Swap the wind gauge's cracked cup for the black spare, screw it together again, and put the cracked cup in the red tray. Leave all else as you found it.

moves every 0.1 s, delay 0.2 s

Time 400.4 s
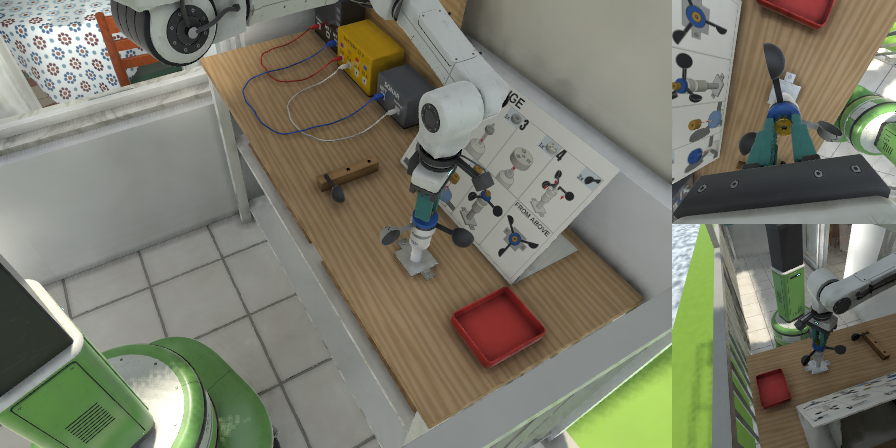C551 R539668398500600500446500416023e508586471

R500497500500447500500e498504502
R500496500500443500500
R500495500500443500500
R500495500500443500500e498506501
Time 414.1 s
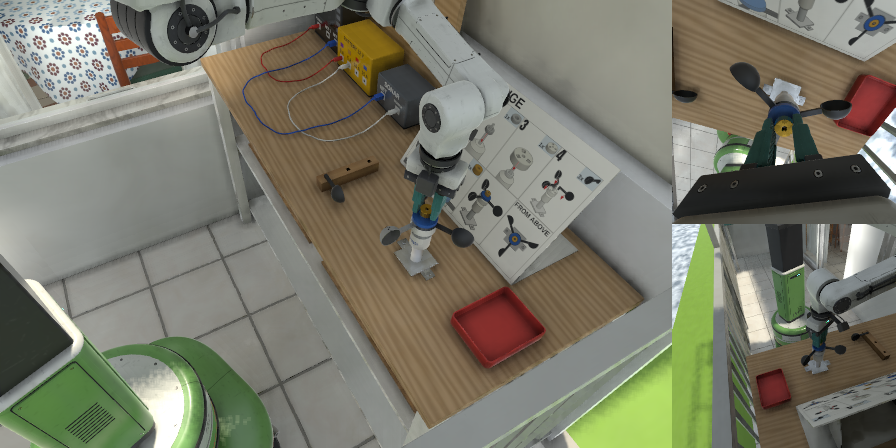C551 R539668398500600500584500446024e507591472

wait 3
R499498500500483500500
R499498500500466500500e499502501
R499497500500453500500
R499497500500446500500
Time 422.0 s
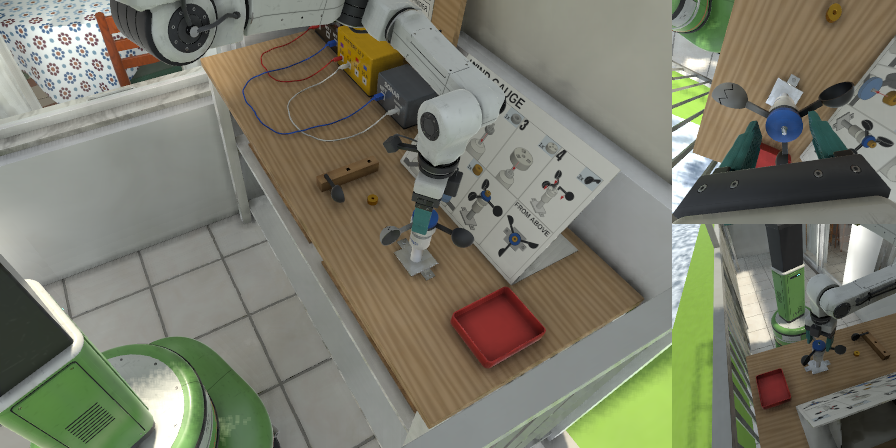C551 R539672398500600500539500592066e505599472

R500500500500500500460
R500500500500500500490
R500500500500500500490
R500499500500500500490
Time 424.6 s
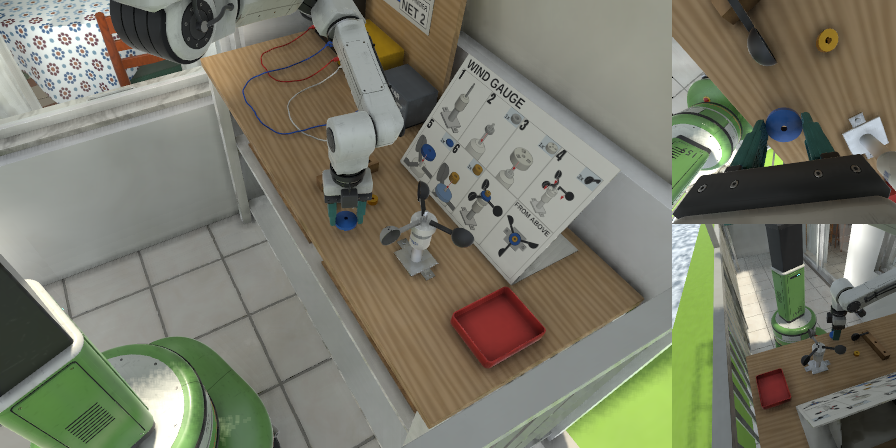C551 R501697415499600500600501506048e485601489

R500512500
R500506500
hold
hold
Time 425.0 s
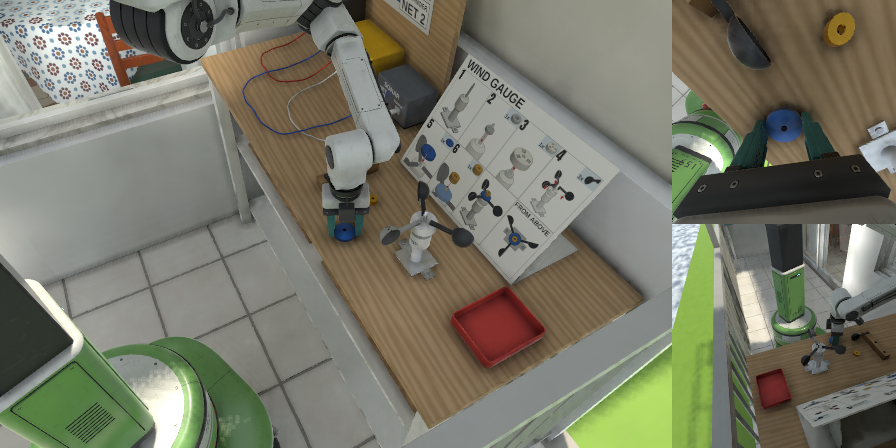C551 R501705416500600500600500504048e485607487

hold
R500499500500500500514
R500499500500500500513
hold
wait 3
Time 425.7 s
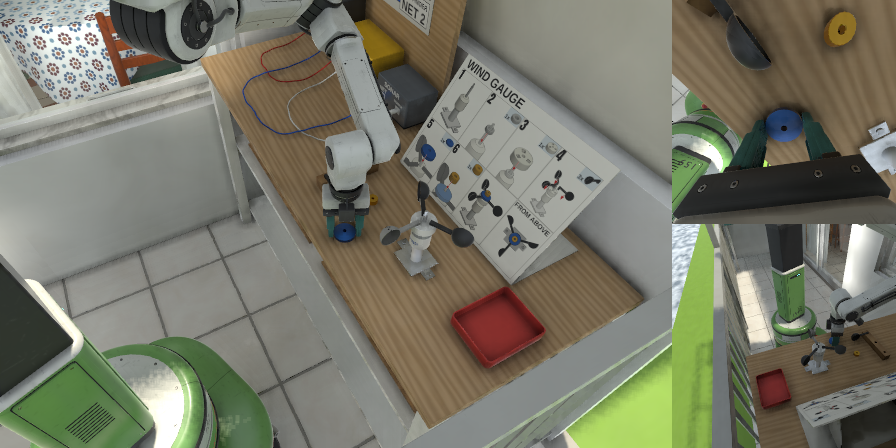C551 R501706416500600500600500504055e485607487

hold
hold
R500492500
R500481499500501500465
R501464499501507500500e509472503
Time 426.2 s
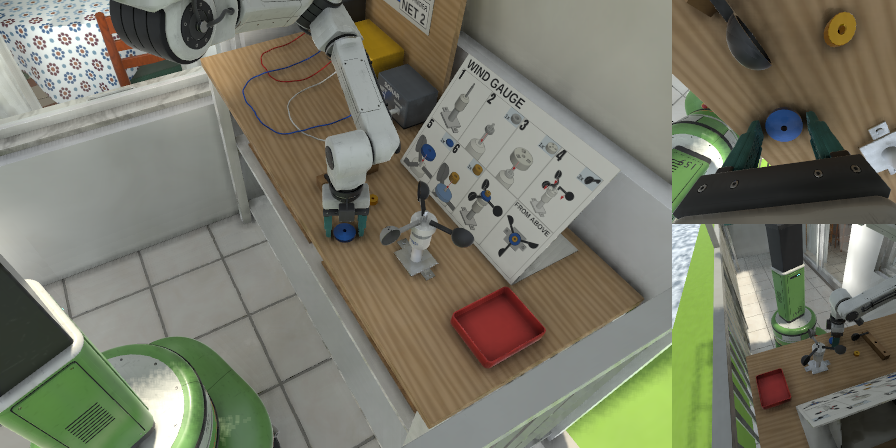C551 R501704416500600500600500504061e485606487

R503451498501514500500e514458503
R507442495501526500500e521447496
R511440491502536500500e525442490
R520441485502541499500e527442482
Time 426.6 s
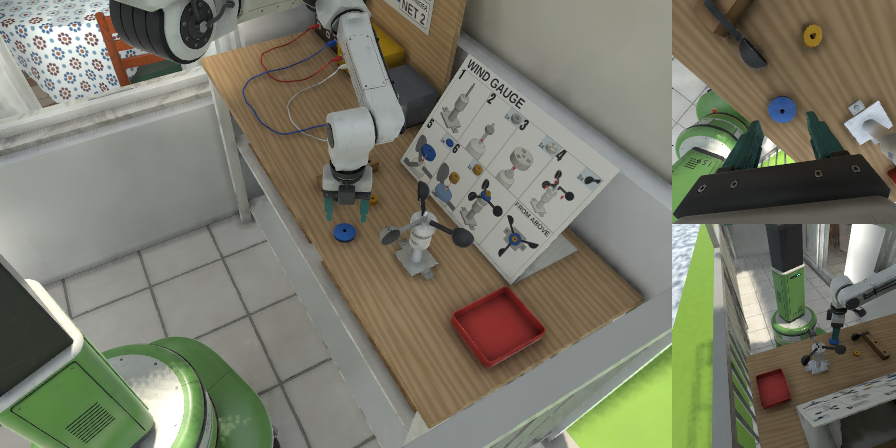C551 R502689415500600501599500490057e488596488

R528447478502541499500e527449477
R536459471502541499500e529463471
R542472467502539499500e530477467
R540485468501530499500e526491471
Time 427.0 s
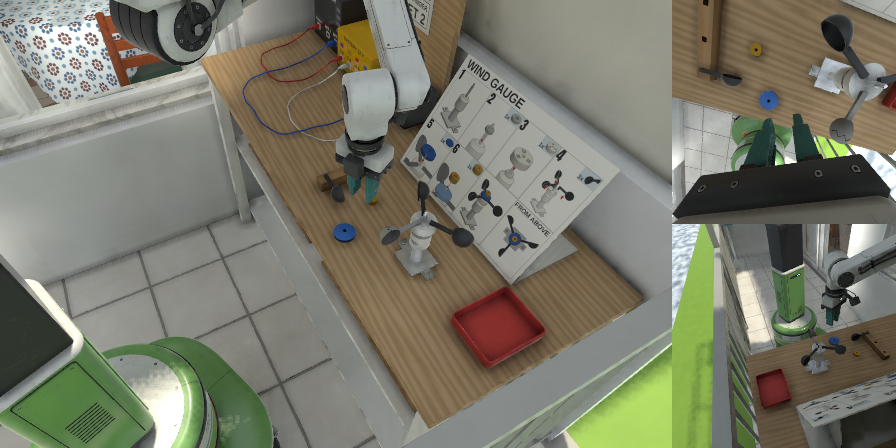C551 R511666408503600503578500437026e498573482

R534494473500520499500e521499474
R524499481500511499500
R516499487500505499500
R509500493
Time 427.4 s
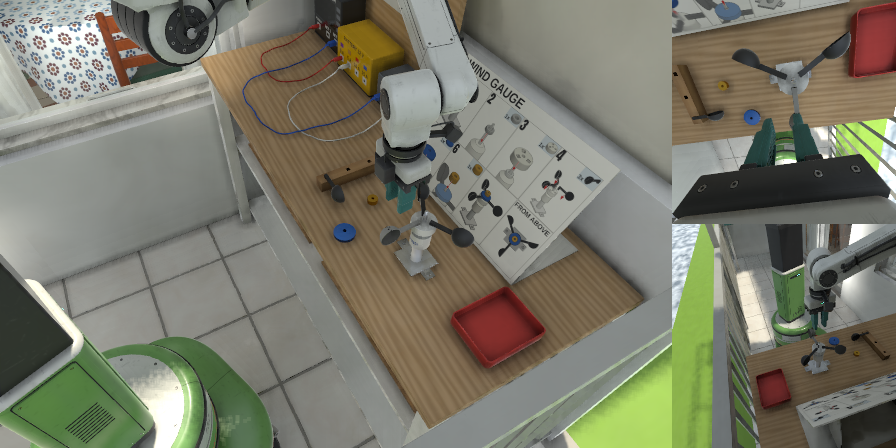C551 R526660396505600503548500412026e509567469

R504500497
hold
hold
hold
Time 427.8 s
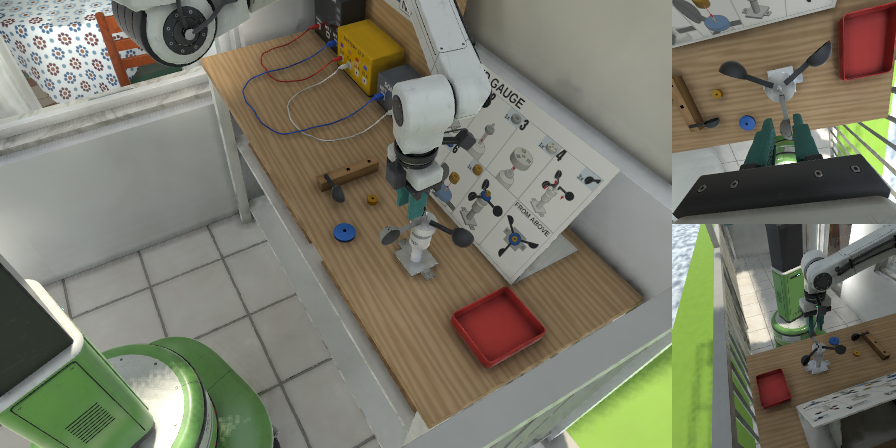C551 R530660393506600503546500411026e512568466

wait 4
R501500500
hold
R500500500
hold
hold
R500509500
R499519500
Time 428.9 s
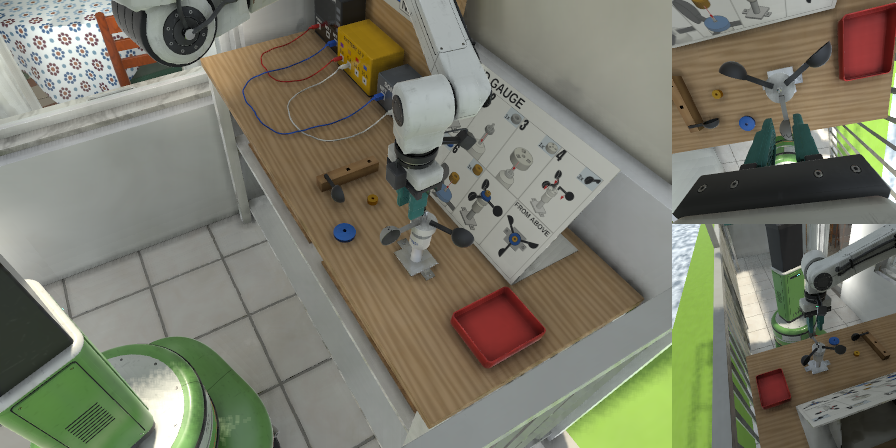C551 R530660393506600503546500411026e512568466

R499528500
R500531500e505520494
R500525499e505514494
R499516499
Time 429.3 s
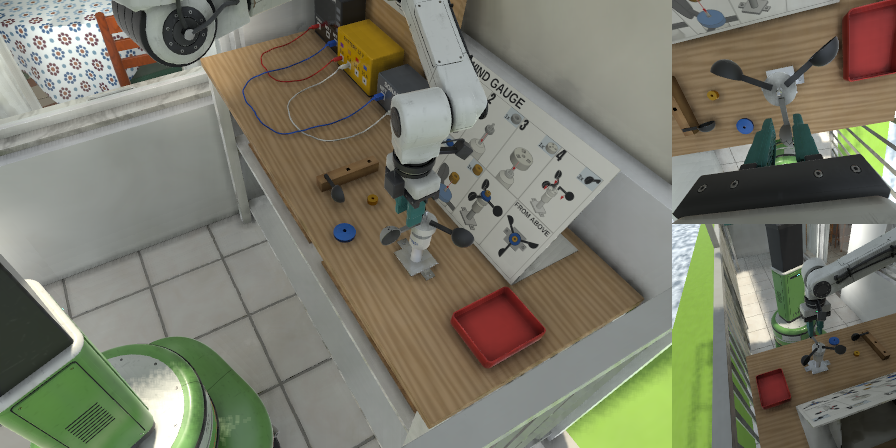C551 R530667393506600503546500411026e513574465

R500507500
hold
hold
R500499500500500500474
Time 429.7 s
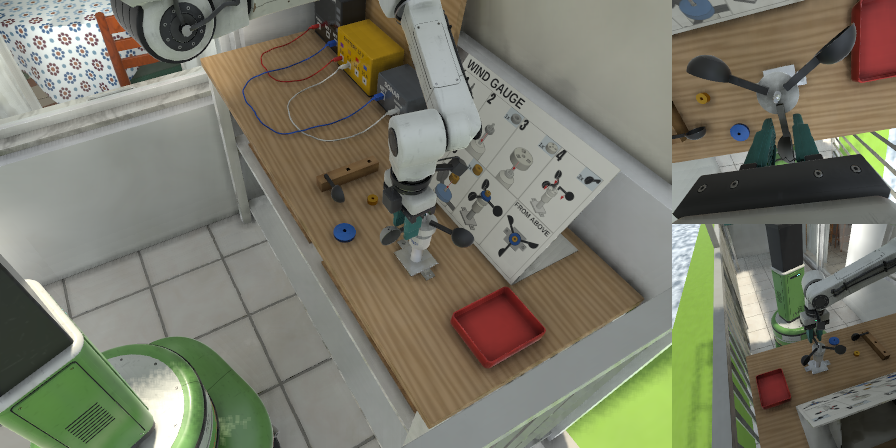C551 R529675393506600503546500411026e514578464

hold
hold
hold
hold
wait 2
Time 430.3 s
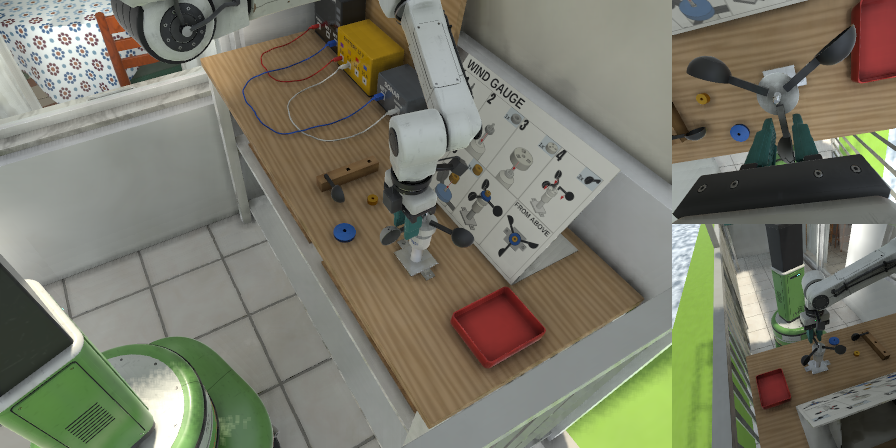C551 R530675393506600503546500411021e514578464

hold
hold
hold
R499499500498500503500
R500498500497500506500
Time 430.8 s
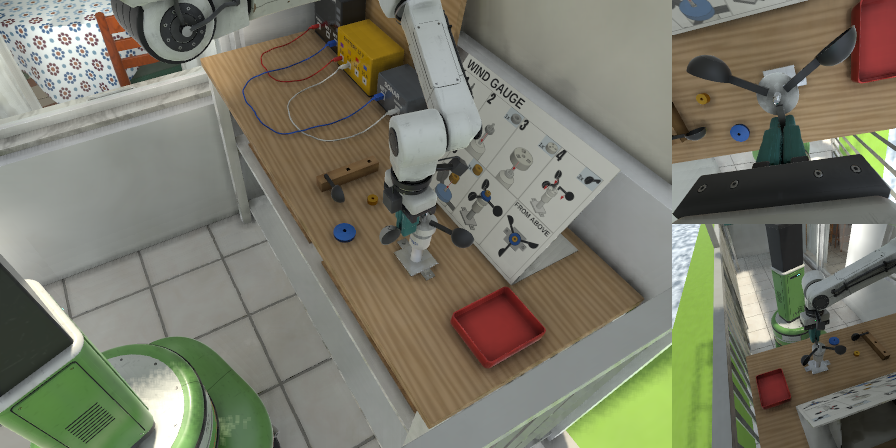C551 R530675393506600503546500411008e514578464

R500495500497500505500
R500491499
R499487500
R500485500
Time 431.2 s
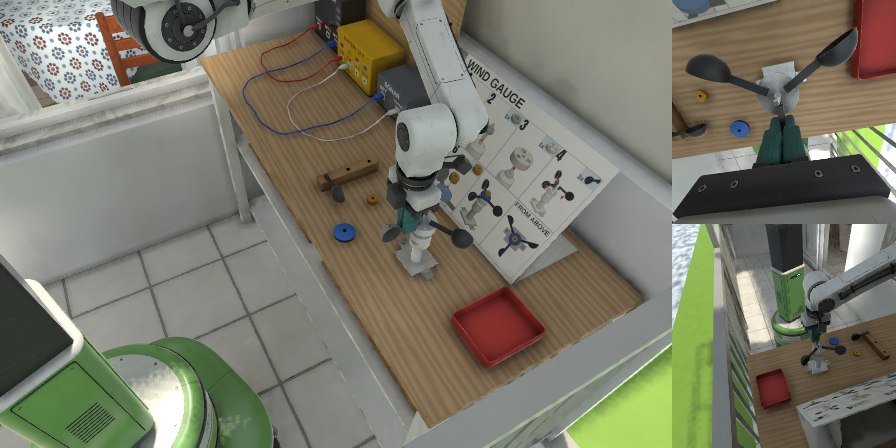C551 R530674393500600500546500411008e512579465

R500486500
R500488500
R500493500
R500497500
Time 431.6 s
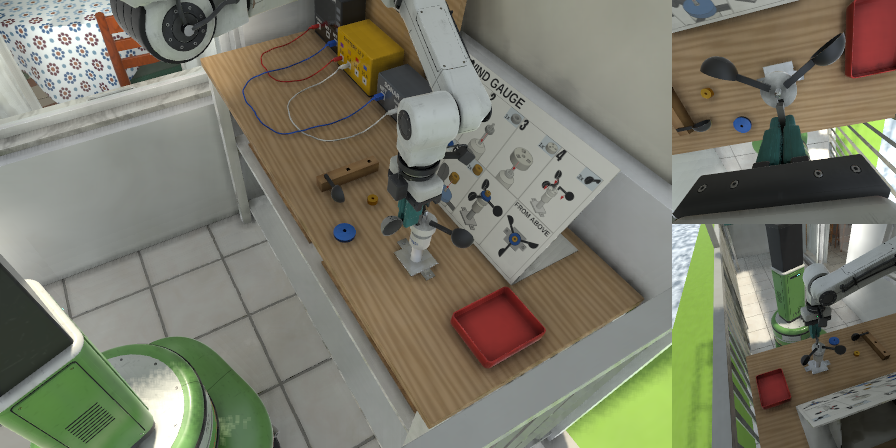C551 R530668393500600499546499411008e512576467

hold
hold
R500492500e500492499
R503485498e501487497
R516483486
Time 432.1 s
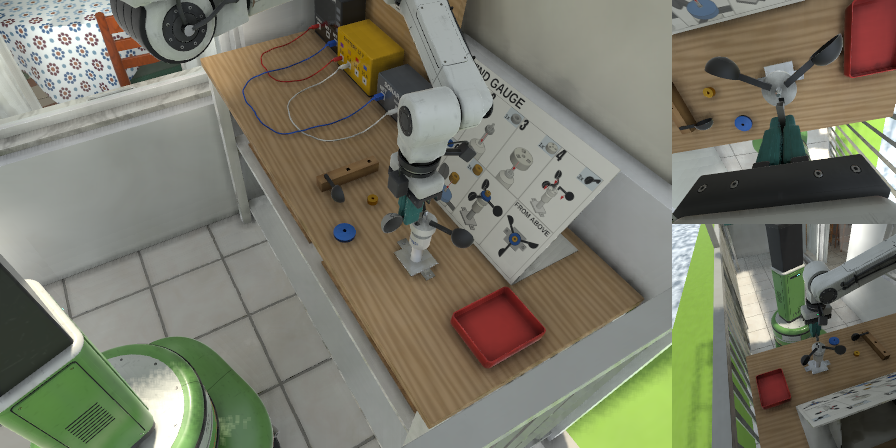C551 R530667393500600500546500411008e511575467

R532488474
R543494465e523506463
R547500462e524510457
R549505460
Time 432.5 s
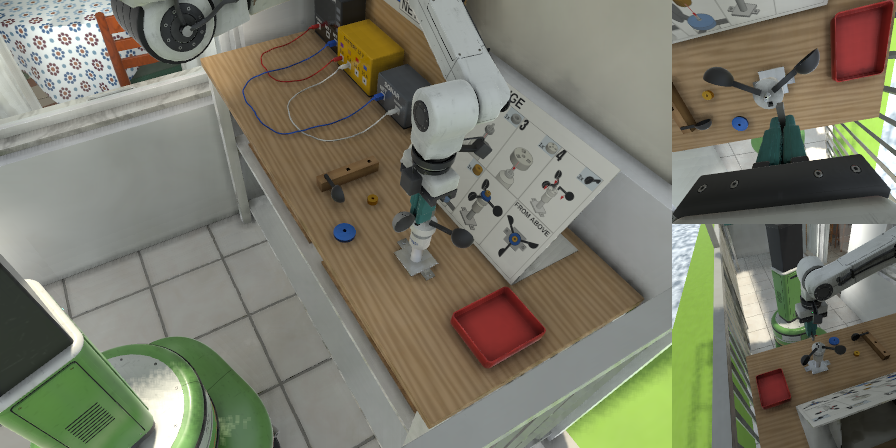C551 R539661386500600500545500411008e517573458

R549510461e520518452
R547516462e518520448
R545523464e513525449
R540533468e509530449
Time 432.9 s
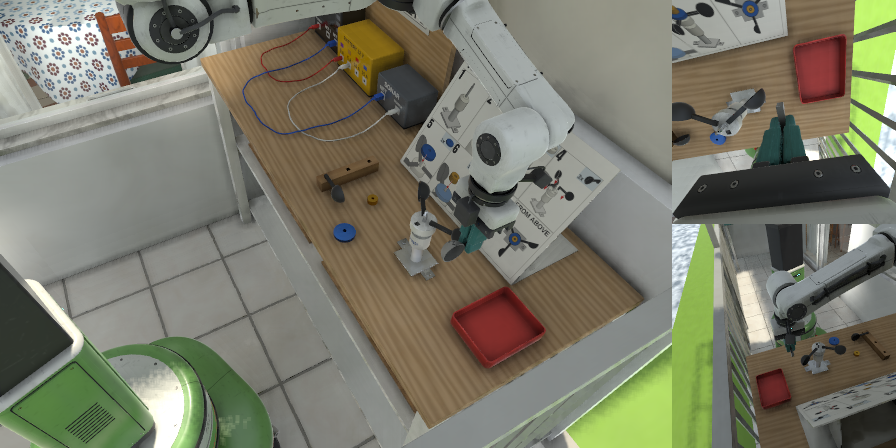C551 R556663372499600500546500411008e524578443

R534541473500500499500e504533451
R523543482
R513539490
R506529497
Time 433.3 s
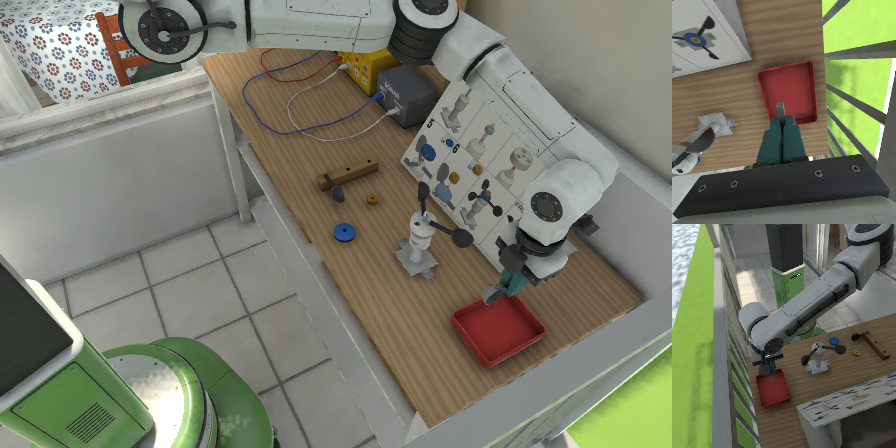C551 R573676358499600500546500411008e528590421

R503519499
R501510500
R500505500
hold
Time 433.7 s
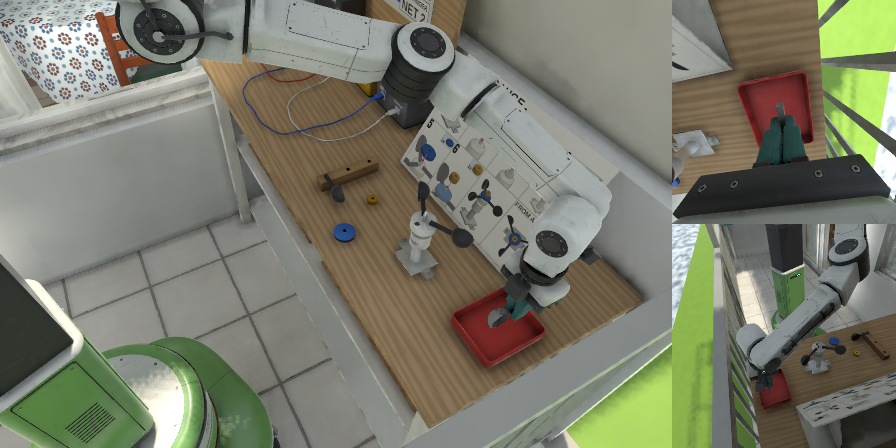C551 R577688355500600500546500411008e526599413

hold
hold
R500507501
R500515501
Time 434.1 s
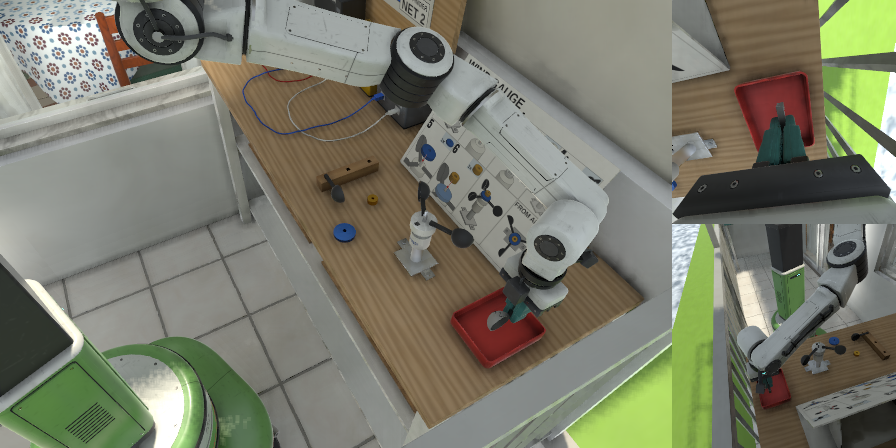C551 R577689355500600500545500411008e526600413

R499522501
R500523501
R500519501
R500512501
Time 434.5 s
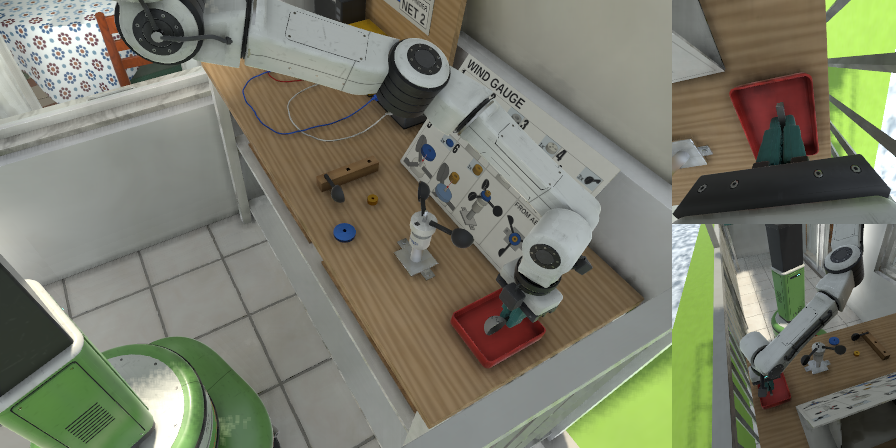C551 R577696356500600500546500411008e525604411

R500506500
hold
hold
hold
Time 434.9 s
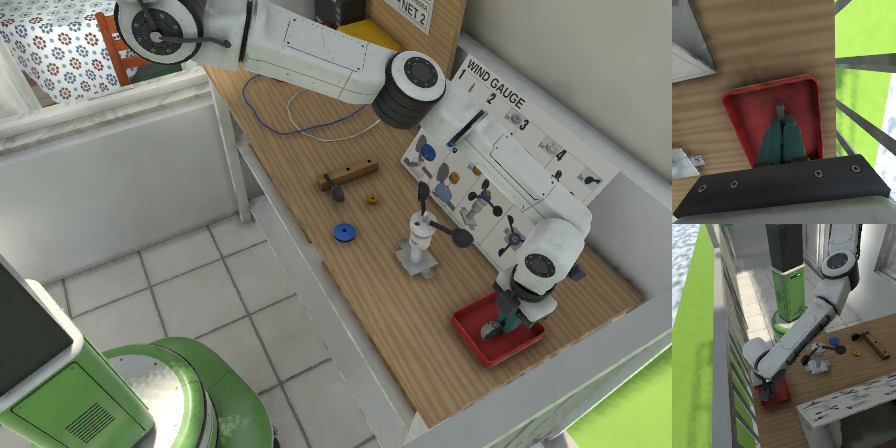C551 R577701356500600500546500411008e524608409

R500499500500500500516
hold
hold
hold
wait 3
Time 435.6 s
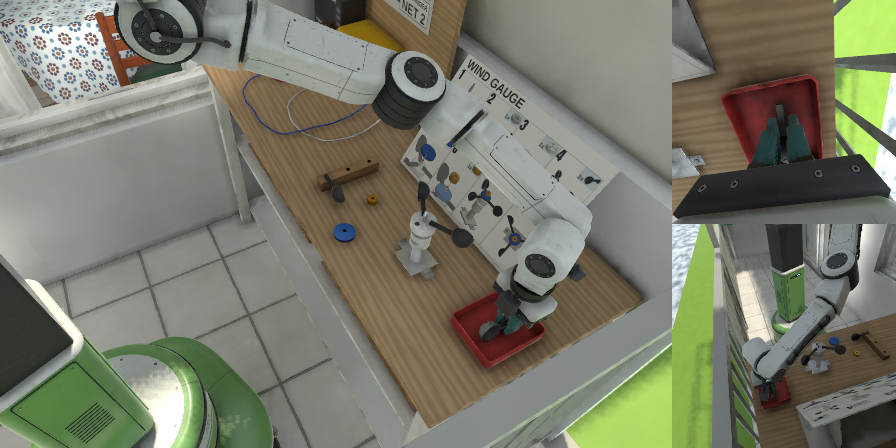C551 R577701356500600500546500411019e524608409

hold
R500491500e503491503
R499480501e506483508
R498462503500499500505
R494450506500497500500
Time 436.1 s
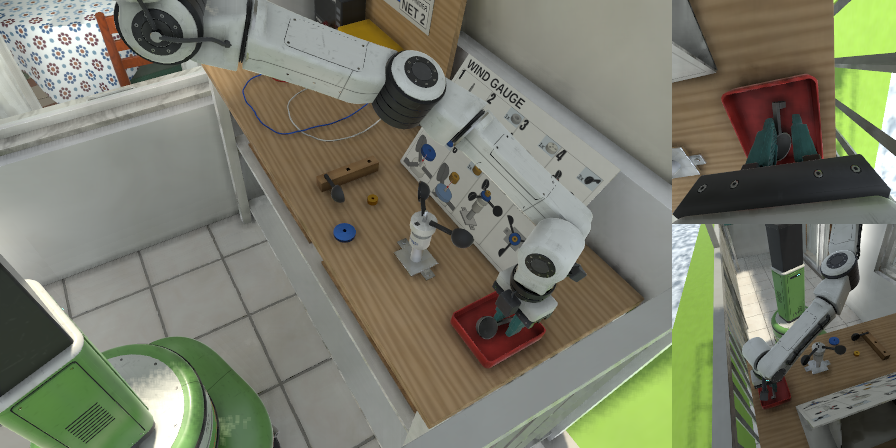C551 R577700356500600500545500411024e524607410

R487443514500493500500e506460537
R478446524501488500500e502458545
R469454535501482500505e496461553
R462464542501477500500e489464557
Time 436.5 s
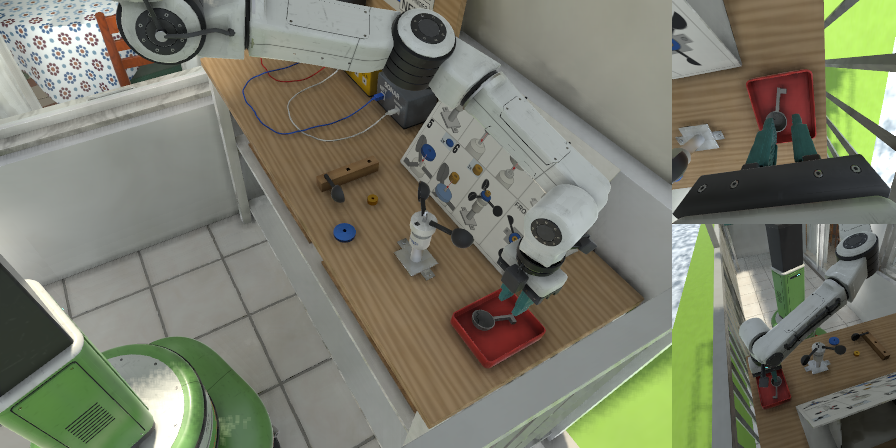C551 R574681358501600500550499413024e527593421

R458473547501475500497e484470558
R455480549501474500500
R453488550501474501507e475479554
R454490550501474501500e473478548
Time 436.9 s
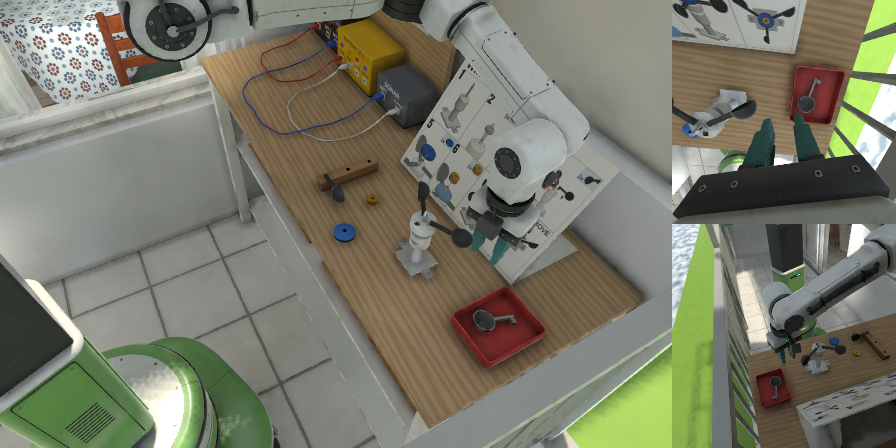C551 R557664377502600501576499435026e521576449

R454495550501474501500e469482548
R453497551501473501500e465485547
R453500552501473501500e462487544
R453502551501474500500e459489541
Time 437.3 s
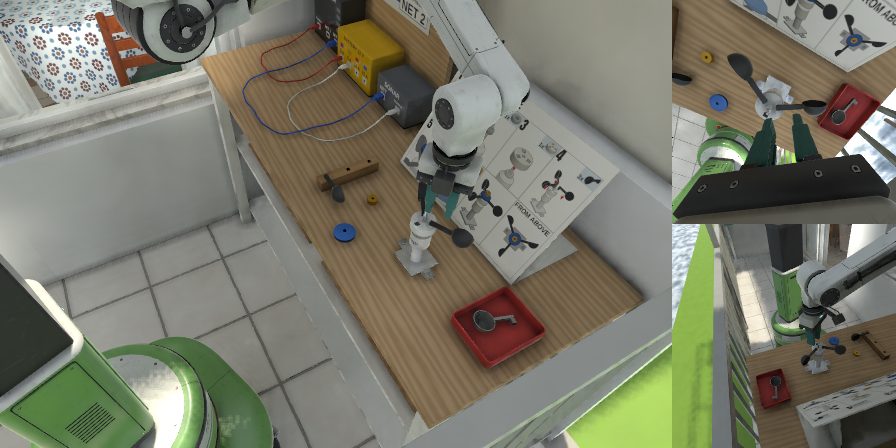C551 R541661396502600503593499463026e512569465

R454504550501474500500e456491539
R453507550501474501500e453494536
R454511549501474501500
R455515549502475501500
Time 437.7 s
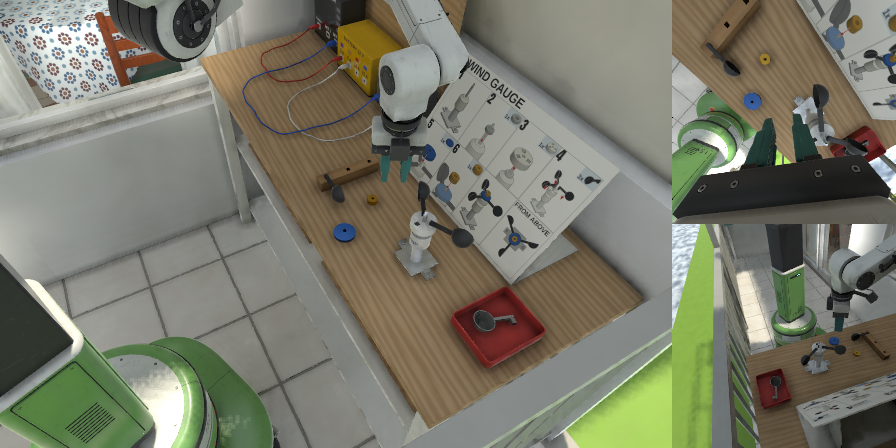C551 R522661417501600504600499500026e495564483

R457522546501477501500e448508527
R460529542501481501500e453510522
R469535533501487501500
R479537522501492500500
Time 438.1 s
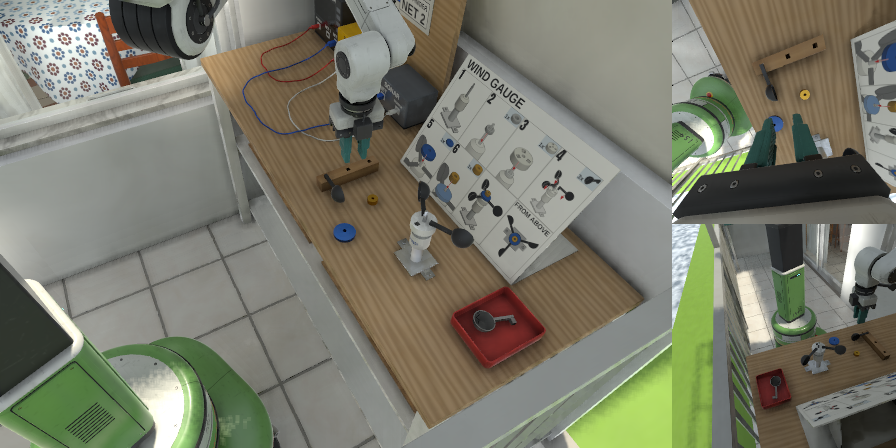C551 R503668438498600505593500536026e473565497

R489531512500496500500
R495521505
R499511502
R500505499
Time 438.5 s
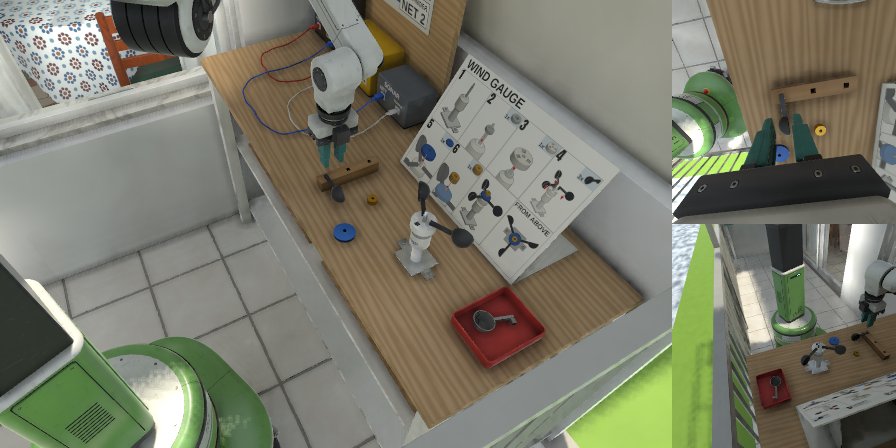C551 R493682448497600505587500548026e462574502

hold
hold
hold
hold
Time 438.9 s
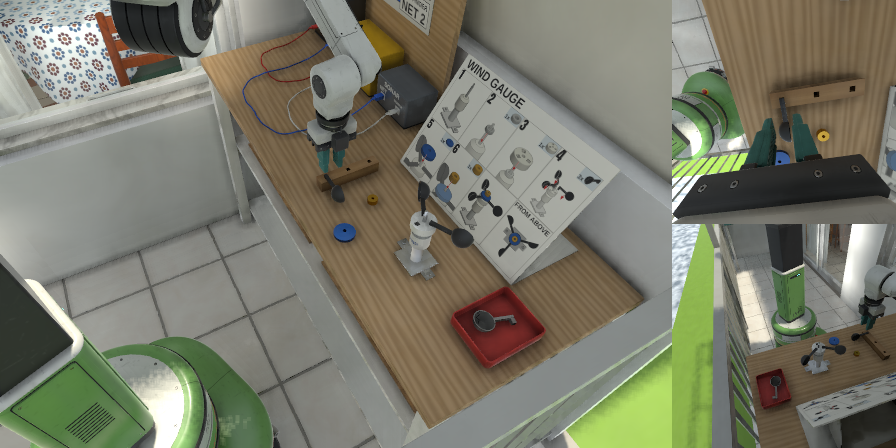C551 R493686448497600505587500548026e462577502

hold
R500508499
R500518497
R500526496
R500528498e507523496
R500523499e507517496
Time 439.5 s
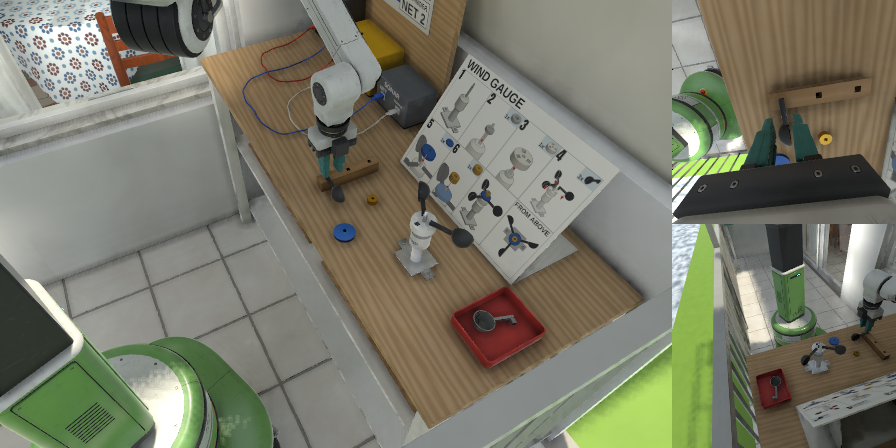C551 R493691448497600505587500549026e463580502

R500515499
R500507499
hold
hold
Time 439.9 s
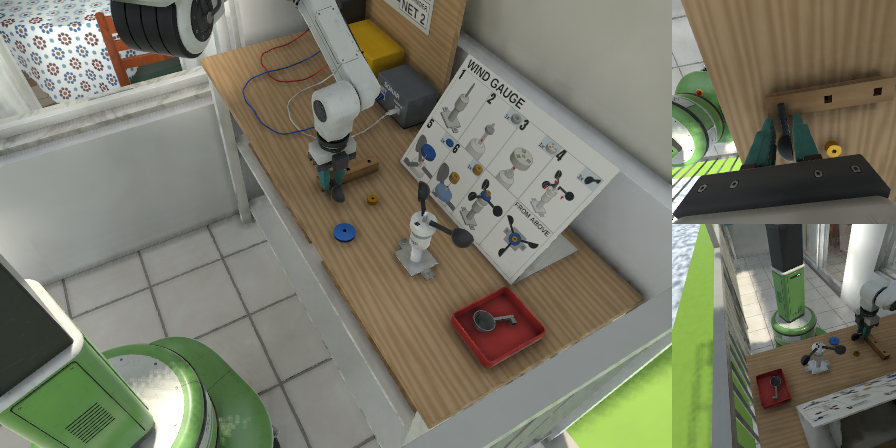C551 R493699447497600505587500548026e465588500

R500500500500500500474
hold
hold
hold
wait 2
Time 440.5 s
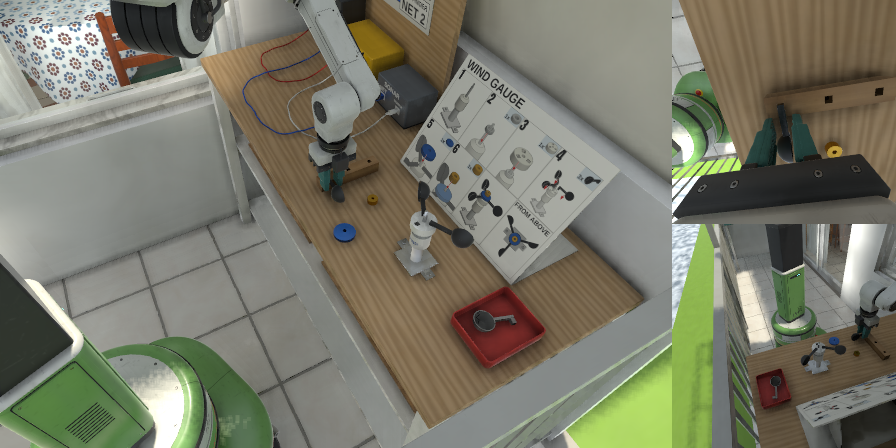C551 R493699447497600506588500548020e465588500

hold
hold
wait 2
R499499500497499499500e487502504
R499497500494499497500e475502507
